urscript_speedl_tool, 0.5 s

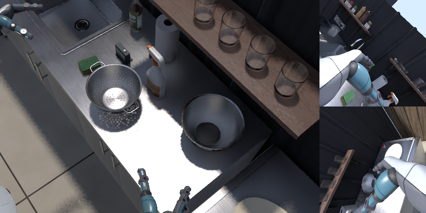R 52 946 299, 12 25 96, 87 43 -22, 119, tips 21 -14 152, 30 130 154, 6 130 155. L -436 1012 944, 98 17 -9, -9 0 -100, 119, tips 21 13 152, 30 -130 154, 6 -130 154. Camera 1388, 4 87 50, 100 -4 0

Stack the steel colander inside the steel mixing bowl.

speedl(in_tool([0.042, -0.030, 0.138, -0.16, -0.04, -0.02]), a=5) # right
rq_move(54) # right
set_thumb([0.000, 0.026, 0.003]) # right
set_index([0.000, -0.034, 0.003]) # right
set_middle([0.000, -0.034, 0.000]) # right
speedl(in_tool([-0.032, 0.006, 0.064, -0.15, -0.29, 0.70]), a=5) # left
rq_move(50) # left
set_thumb([0.000, -0.028, 0.002]) # left
set_index([0.000, 0.028, 0.002]) # left
set_middle([0.000, 0.022, 0.000]) # left
